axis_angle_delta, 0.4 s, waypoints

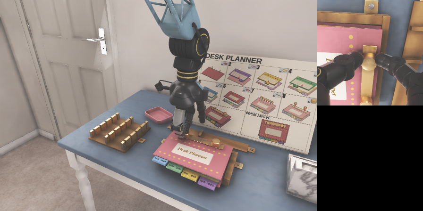R 770 -232 75, 0 1 -100, 99 17 0, 16, tips 0 -23 175, 30 103 174, 0 17 177, -30 97 176. Base. Camera 292 -522 450, 68 57 -46, 63 -77 -2

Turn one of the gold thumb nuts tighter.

position: 0.1 -0.4 0.1; rotation: -0.01 -0.02 -1.00 11.6; gripper: 0.0; thumb: 0.0 2.2 -1.0; index: 0.0 0.5 -0.3; middle: 0.0 -3.4 -1.9; ring: 0.0 0.0 0.0
base: 0.0 0.0 0.0
